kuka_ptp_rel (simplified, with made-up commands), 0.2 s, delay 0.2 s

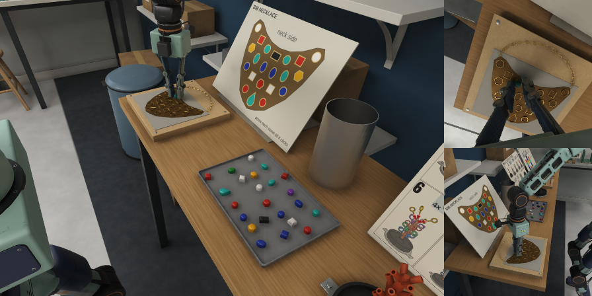R joints -42 56 -6 75 7 50 -2, 506 373 50, 0 0 -100, 59 -81 0, 17. Torso joints 400. Base. Camera 163 -380 489, 44 64 -63, 83 -56 2

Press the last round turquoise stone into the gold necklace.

PTP_REL {A1 0.63, A2 -1.73, A3 0.00, A4 1.30, A5 -0.15, A6 0.42, A7 -0.64}
